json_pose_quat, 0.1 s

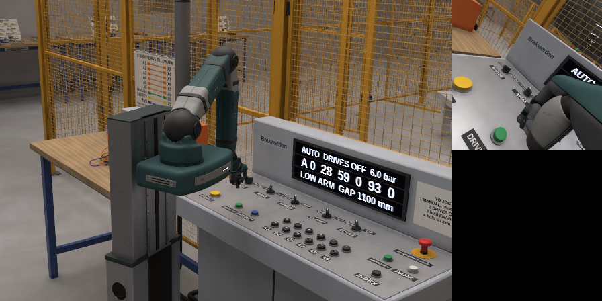R -19 492 997, -14 25 -96, 3 97 25, 0, tips 21 44 80, 17 47 124, 6 44 74. Base. Camera 1148 -1521 1824, -50 82 -28, 85 52 2
{"arm": {"position": [-0.019, 0.492, 0.997], "rotation": [0.069, -0.005, -0.990, -0.125], "gripper": 0.000, "thumb": [0.021, 0.044, 0.080], "index": [0.017, 0.047, 0.124], "middle": [0.006, 0.044, 0.074]}, "base": [0.000, 0.000, 0.000]}

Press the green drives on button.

{"arm": {"position": [-0.021, 0.510, 0.959], "rotation": [0.069, -0.005, -0.989, -0.127], "index": [0.017, 0.048, 0.125]}}
